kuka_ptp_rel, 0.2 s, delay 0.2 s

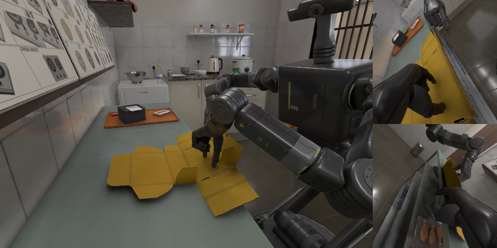R joints 45 83 -45 133 99 -38 -39, 375 -197 833, 24 18 -95, 25 94 24, 0, tips 33 78 94, 29 110 121, 5 40 64, -10 38 59, -22 38 55. L joints 70 26 -48 96 82 -85 -33, 504 41 858, 6 0 -100, -2 100 0, 32, tips 15 -14 125, 15 -79 125, 6 -43 74, -10 -41 66, -22 -39 60. Torso joints 183. Base. Camera 745 562 1169, -29 -90 -33, -95 31 -1

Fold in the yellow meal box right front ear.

L: PTP_REL {A1 -0.88, A2 0.05, A3 -0.28, A4 -0.33, A5 -0.54, A6 0.75, A7 -0.77}
L: GRIP(31.5)
